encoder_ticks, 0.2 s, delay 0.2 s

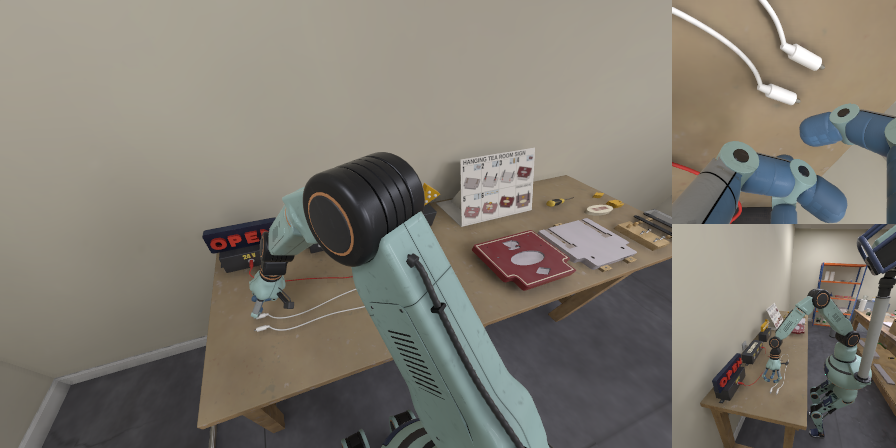R joints -24 33 102 29 32 -90, 442 293 68, 1 34 -94, 0 94 34, 29, tips 0 28 101, 17 10 133, -17 10 133. Torso joints 273. Base. Camera 52 184 709, 70 -23 -67, -31 -95 0
1773,2428,3212,2379,2409,1019,29,0,28,101,17,10,133,-17,10,133,273,0,0,2048

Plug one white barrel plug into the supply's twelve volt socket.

1779,2486,3217,2440,2355,953,30,0,29,101,17,10,133,-17,10,133,273,0,0,2048
